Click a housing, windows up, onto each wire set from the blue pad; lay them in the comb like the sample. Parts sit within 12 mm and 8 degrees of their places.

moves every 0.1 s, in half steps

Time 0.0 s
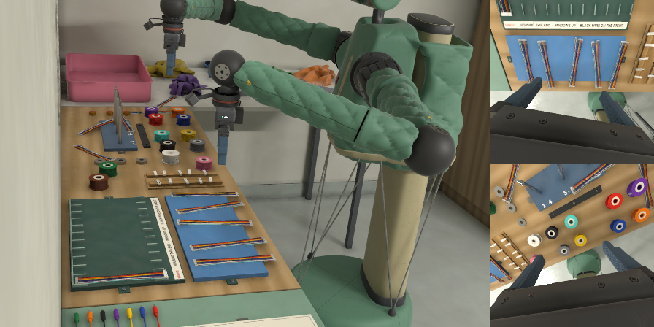C522 R447630767500600500496500600110e487591886 L497641609500600500495500600110e617616582

R503498503 L504496501
hold
L501496503
R502496501
hold
L503498503
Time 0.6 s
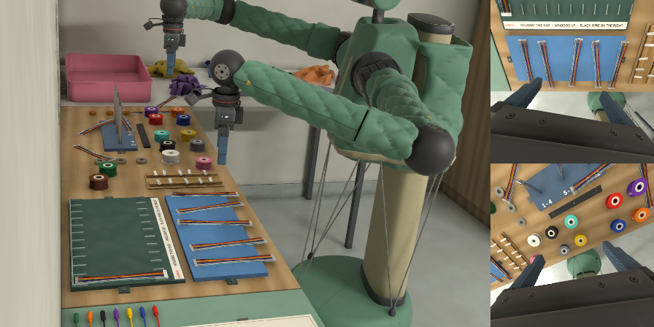C522 R447630767500600500496500600110e487591886 L497641609500600500495500600110e617616581

L502498505499498502500
L502498505
L502498507
L502500507
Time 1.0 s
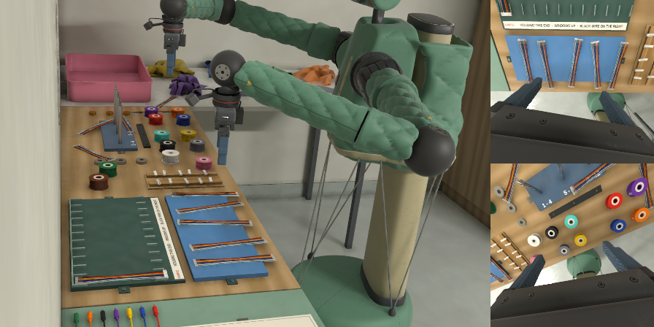C522 R447630767500600500496500600110e487591886 L497642609499600500494500600110e617616582

R501498503 L502500507499498502500
L502500507
L503500510501498503500
Re495506490 L501500509e492500499
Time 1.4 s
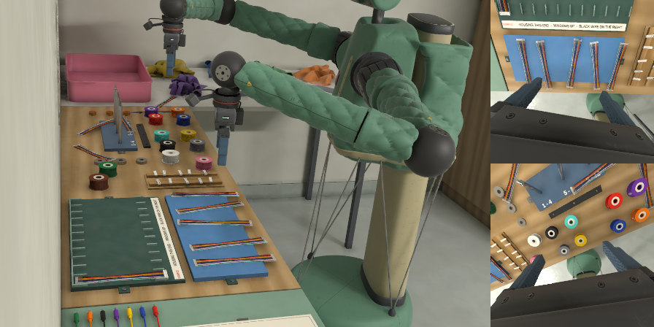C522 R447630767500600500496500600110e487591886 L497642610498600500493500600110e617617582

L501502509501498503500
L501502511
L501504511501498503500
L500502513499498502500
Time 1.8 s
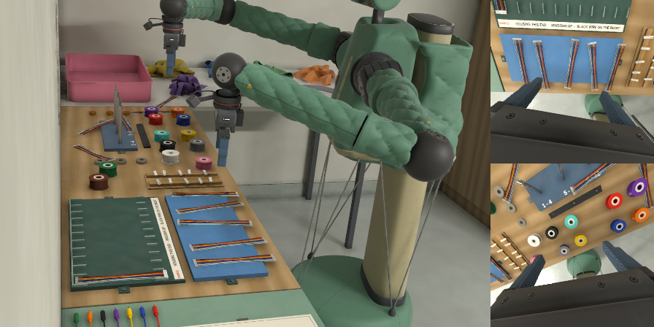C522 R447630767500600500496500600110e487591886 L496644612497600501492499600110e617620582

L499502515501498504500e491496501
L499502516501498504500e489498501
L499504516e492498499
L499506516501496503500e492492499
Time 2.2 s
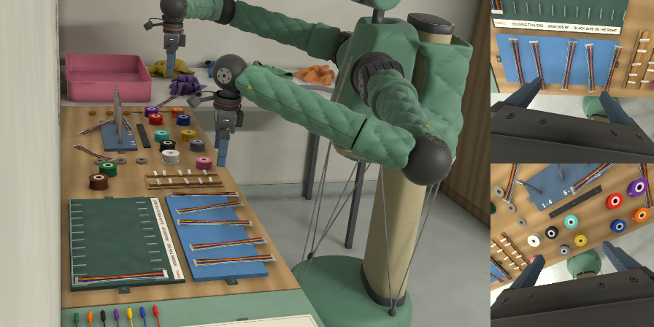C522 R447630767500600500496500600110e487591886 L496645615495600501491499600110e616623582

L499502516e492488499
L498502518501498504500e489488501
L497504520501498504500e492488499
L497502522e487488500
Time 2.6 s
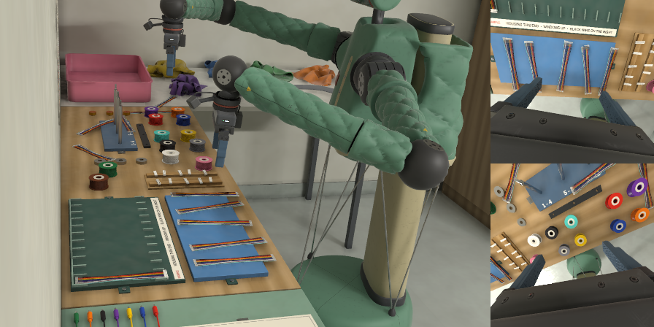C522 R447630767500600500496500600110e487591886 L494646618492600501489498599110e615625582

L496504524501498503500e490488499
L495504526501498504500e487492500
L497506527501498504500e487494500
L497500527502500505500e492494499
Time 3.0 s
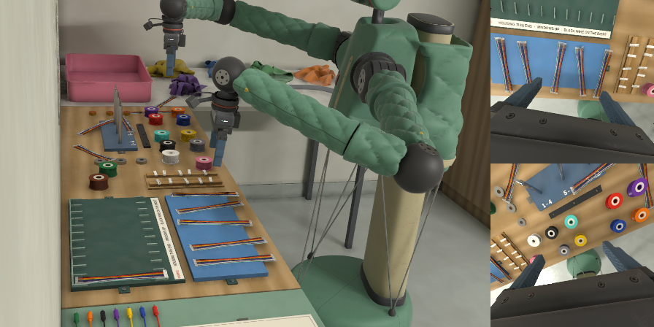C522 R447630767500600500496500600110e487591886 L492648623490599502487497599110e613628582

L497502527502500505500e489498501
L494500530e485498499
L493502532501500504500e478496501
L492498531501500504500e478498501
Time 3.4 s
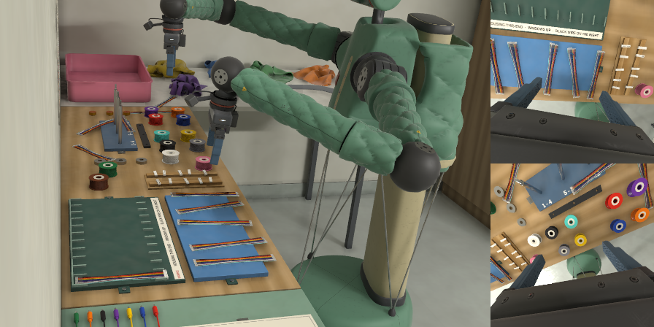C522 R447630767500600500496500600110e487591886 L490649629487599503487496599110e611626582

L492500531502500505500e478516503
L491496533502500507500e473526506
L492498535e471534505
L492496537500500506500e468534506
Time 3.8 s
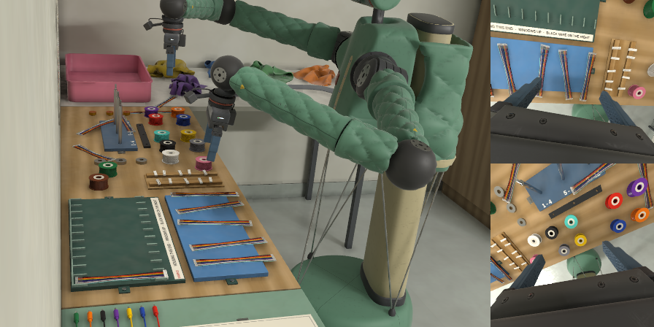C522 R447630767500600500496500600110e487591886 L488649635484599504487494599110e608626582

L489496539500500506500e466526505
L488496540e462524506
L489492539501500504500e464524507
L489492539502500507500e466522507
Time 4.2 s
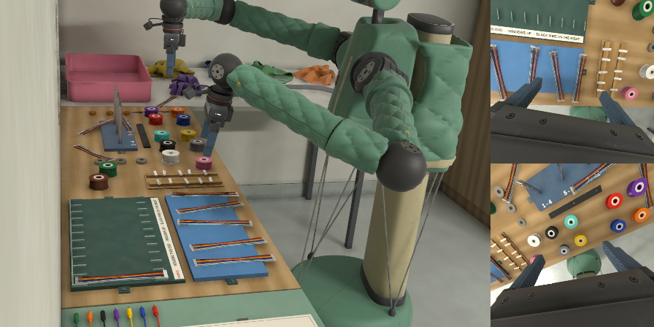C522 R447630767500600500496500600110e487591886 L485649643481598503487494599110e603628583

L489492539502502507500e468516506
L490492541501502504500e462514506
L490490541501502504500e461514508
L491490539500502506500e466510507
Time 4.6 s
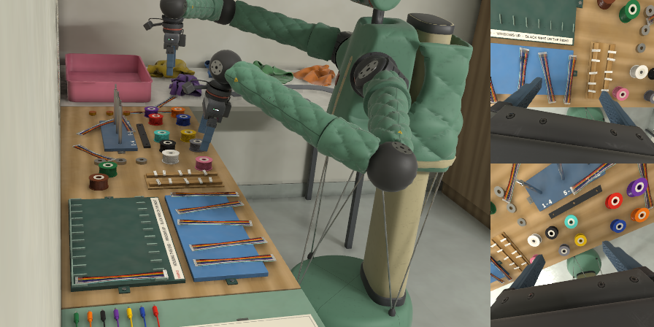C522 R447630767500600500496500600110e487591886 L482648651477597504489493599110e598629584

L491490539500502506500e466508507
L493488540498502506500e464504507
L493488540e465502505
L493486538500502506500e471498505
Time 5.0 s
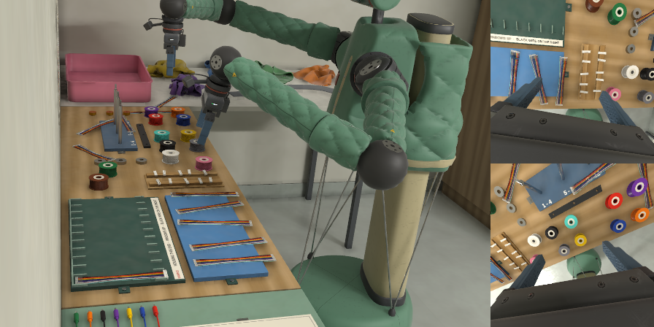C522 R447630767500600500496500600110e487591886 L480646658474596504490493599110e593628585

L493486538500502506500e471498505
L493486538498502506500e466498507
L496488537499502504500e468496506
L496488537499502504500e468494506
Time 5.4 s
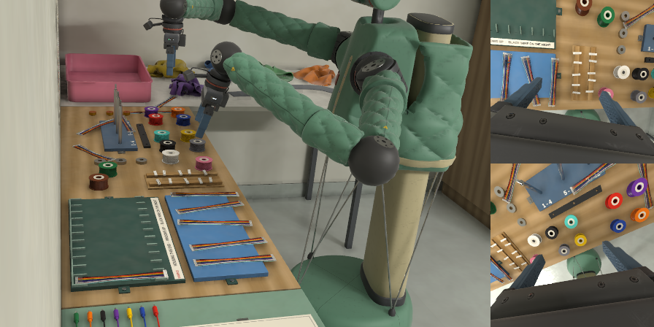C522 R447630767500600500496500600110e487591886 L479644666470595504492494599110e588626585

L497486533499502504500e468492508
L495484532498500506500e470492507
L498486531498500506500e472490507
L500488532498502506500e475490506
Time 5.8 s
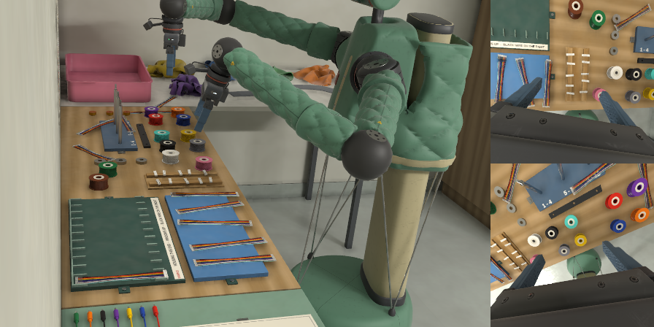C522 R447630767500600500496500600110e487591886 L477642672467594502492495600110e583623586

L500486530e472490507
L499486527499502504500e477488505
L500486525499502504500e477488507
L500488523499502504500e479490506
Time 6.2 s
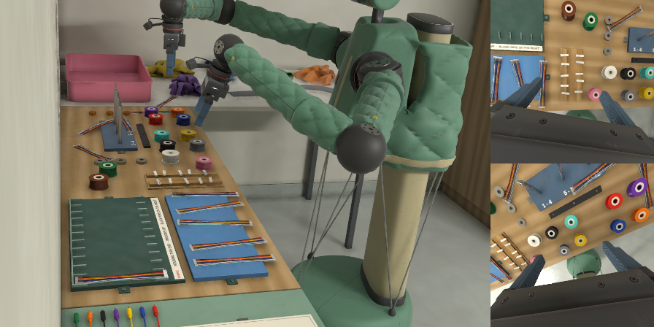C522 R447630767500600500496500600110e487591886 L477640677465593502494496600110e580620587

L500488523498502506500e478486507
L501486522e481484506
L501486522497500503500e477486507
L502490520497500503500e479492506
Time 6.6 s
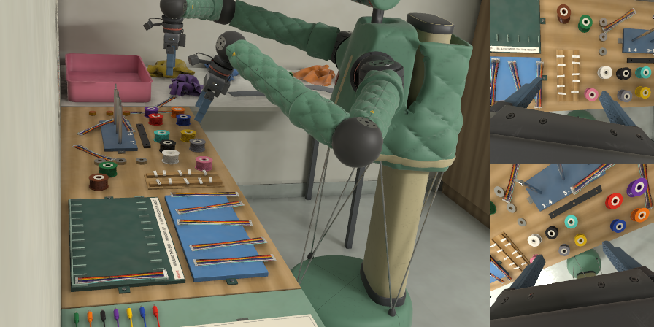C522 R447630767500600500496500600110e487591886 L477638681462593501495497600110e577616588

L502492518e481490506
L503490516499500504500e489490502
L503488516e486488504
L504490514499502504500e488492504
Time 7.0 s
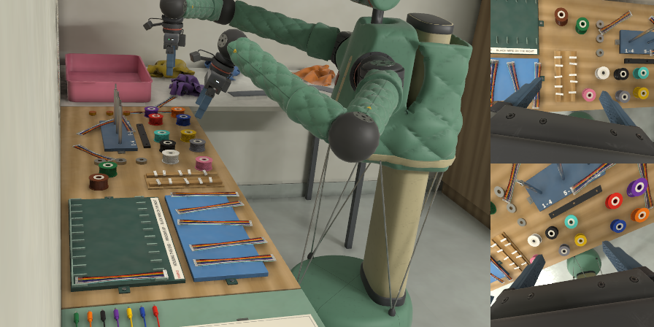C522 R447630767500600500496500600110e487591886 L477637684460592500495498600110e575613588

L502490511e486492504
L502492511497500501500e484494503
Re496504492 L502492511497500501500e485492506
L503494510e488496504
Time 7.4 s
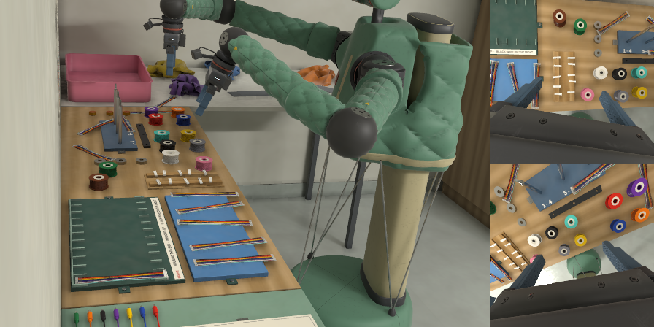C522 R447630767500600500496500600110e487590886 L477636686459591499495499600110e574611589

L502494507499500502500e490496505
L502494507e490494505
L502494507
L502494505
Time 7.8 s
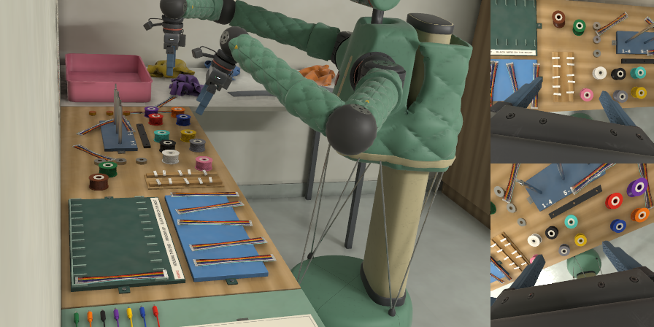C522 R447630767500600500496500600110e487591886 L477635687458591498495500600110e573610589

hold
L503496503
L503496503499500502500
hold
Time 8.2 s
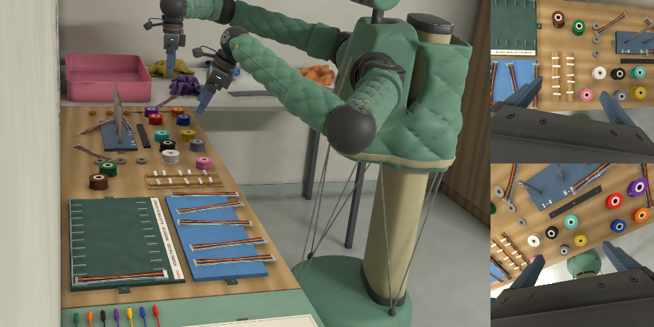C522 R447630767500600500496500600110e487591886 L477635688458591498495500600110e573610589

L501496503
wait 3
L503494503
L505494504
hold
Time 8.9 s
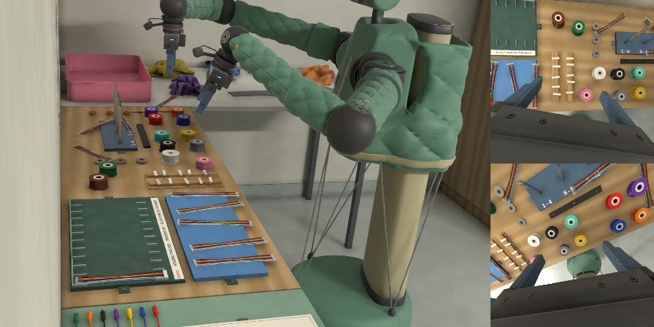C522 R447630767500600500496500600110e487591886 L477635688458591498495500600110e573610589

hold
L501496503
B500503502
B498511507
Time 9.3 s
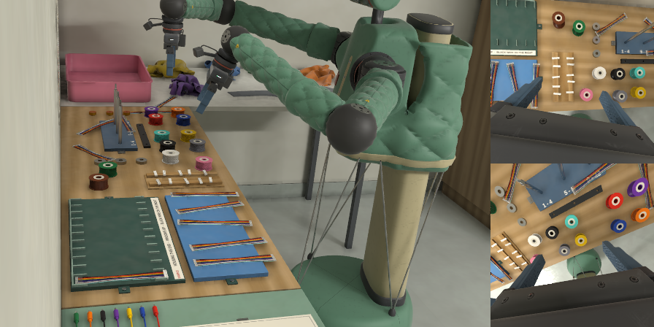C522 R447630766500600500495500600110e487591885 L478635687458591498495500600110e573610589

B497521513
B495531519
B493541526
B492547530
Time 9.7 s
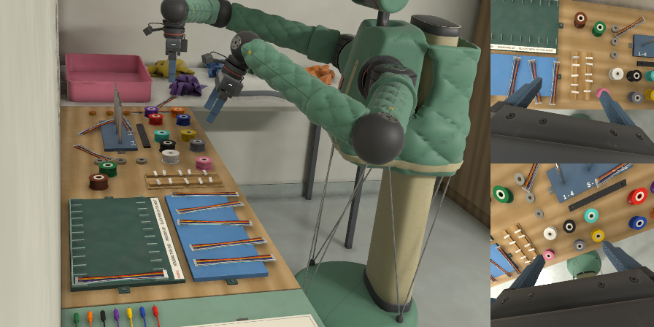C522 R451630741500600500489500599110e484591866 L487635664458591495489500599110e586610574

B491552533
B491554534
B491553534
B491551533
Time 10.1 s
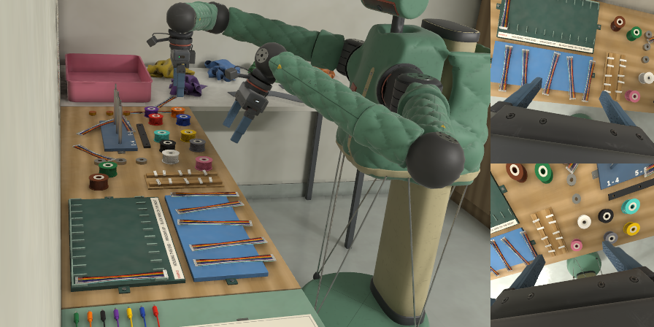C522 R461630702500600500480500598110e482591830 L503635629458591492480499598110e611610549

B492544528
B493538525
B495529519
B497518512
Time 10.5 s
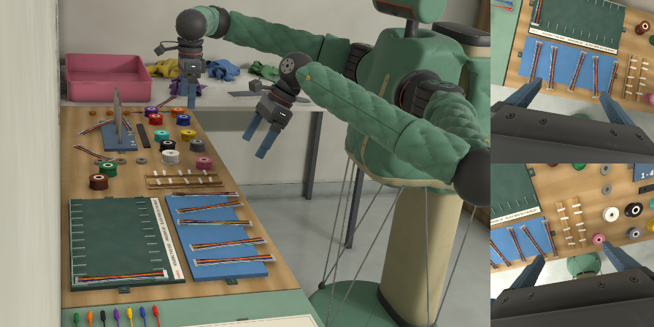C522 R470630677500600500474500596110e482591805 L516635607459590489474499596110e629609533

hold
hold
hold
hold
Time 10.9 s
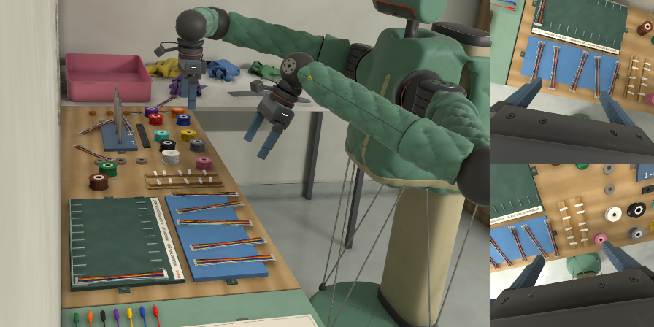C522 R469630677500600500473500596110e482591802 L516635607459591488473500596110e631609531

hold
hold
hold
hold
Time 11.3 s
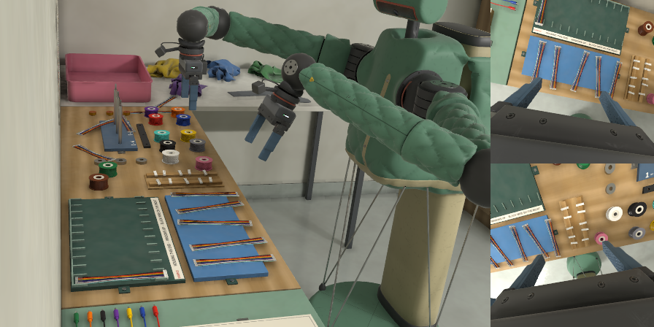C522 R470630676500600500473500596110e482591801 L517635606459591489473500596110e633610531

hold
hold
R494522499497498512491 L505518484501500494492
R485550493494498525481 L509540466503500488481
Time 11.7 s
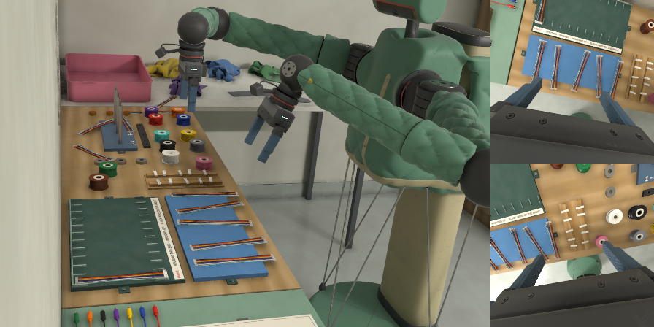C522 R469633676495600499473500596110e482591801 L517637604462592489473500596110e633610531

R482568491490498531500 L511558452505500484500
R479570492488498535471 L512564451505500484471
R478570494488496538500 L511566448504500482500
R478568494490496536490 L513564449504500482460
